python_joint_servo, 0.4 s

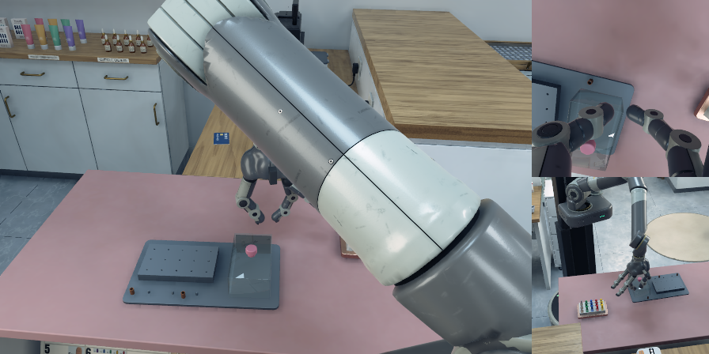R joints -39 60 -50 91 34 65 49, 657 59 106, -1 -1 -100, -8 -100 2, 15, tips 0 -20 176, 30 123 159, 0 18 178, -30 125 157. Torso joints 828. Base. Camera -74 253 697, 81 -21 -55, -24 -97 1
arm.servo_j([-0.686, 1.044, -0.870, 1.586, 0.599, 1.139, 0.855])
arm.gripper.move(0.015)
arm.move_thumb(0.000, -0.020, 0.176)
arm.move_index(0.030, 0.123, 0.159)
arm.move_middle(0.000, 0.018, 0.178)
arm.move_ring(-0.030, 0.125, 0.157)
torso.move(0.828)
base.move(0.000, 0.000, 0.000)

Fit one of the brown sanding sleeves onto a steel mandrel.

arm.servo_j([-0.741, 1.106, -0.890, 1.501, 0.632, 1.195, 1.015])
arm.move_thumb(0.000, -0.020, 0.175)
arm.move_index(0.030, 0.126, 0.156)
arm.move_ring(-0.030, 0.124, 0.157)
